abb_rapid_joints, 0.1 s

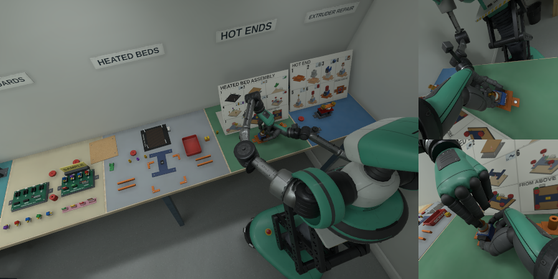R joints 21 16 -39 101 33 -38 58, 495 98 33, 0 85 -52, 100 0 1, 21, tips 17 22 124, 17 71 125, 6 45 63, -10 43 56, -22 42 51. L joints 76 24 -68 62 105 -103 -102, 501 103 82, 0 -1 -100, 78 63 0, 1, tips 16 -35 124, 16 -58 125, 6 -45 63, -10 -42 56, -22 -41 51. Torso joints 276. Base. Camera -86 590 1061, 54 -15 -83, -31 -95 -3
T_ROB_R: MoveAbsJ [21.3,15.6,-38.9,100.5,33.3,-37.7,58.1], vmax, fine, tool0;
T_ROB_R: g_MoveTo 21.2;
T_ROB_R: Set_thumb [16.6,21.5,124.2];
T_ROB_R: Set_index [16.8,70.6,125.1];
T_ROB_R: Set_middle [6.4,44.7,62.5];
T_ROB_R: Set_ring [-9.9,42.9,56.1];
T_ROB_R: Set_little [-21.9,42.3,50.9];
T_ROB_L: MoveAbsJ [76.3,24.4,-67.5,62.1,104.6,-103.4,-102.1], vmax, fine, tool0;
T_ROB_L: g_MoveTo 1.1;
T_ROB_L: Set_thumb [16.2,-35.2,124.2];
T_ROB_L: Set_index [15.8,-57.7,125.3];
T_ROB_L: Set_middle [6.3,-44.7,63.0];
T_ROB_L: Set_ring [-9.6,-41.5,56.2];
T_ROB_L: Set_little [-21.7,-41.3,51.0];
Set_torso [275.6];
Set_base [0.0,0.0,0.0];

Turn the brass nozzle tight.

T_ROB_R: MoveAbsJ [21.3,15.5,-39.0,100.1,33.1,-37.6,58.0], vmax, fine, tool0;
T_ROB_R: g_MoveTo 5.8;
T_ROB_R: Set_thumb [16.9,55.6,112.2];
T_ROB_R: Set_index [20.3,36.0,111.4];
T_ROB_R: Set_middle [6.4,44.8,62.4];
T_ROB_R: Set_ring [-10.0,43.1,56.0];
T_ROB_R: Set_little [-21.4,41.5,51.6];
T_ROB_L: MoveAbsJ [78.0,20.6,-69.1,57.3,102.9,-109.0,-111.2], vmax, fine, tool0;
T_ROB_L: g_MoveTo 0.0;
T_ROB_L: Set_thumb [16.3,-36.1,123.8];
T_ROB_L: Set_index [15.8,-56.7,124.8];
T_ROB_L: Set_middle [6.3,-44.3,63.1];
T_ROB_L: Set_ring [-9.6,-40.5,56.7];
T_ROB_L: Set_little [-21.7,-40.2,51.5];
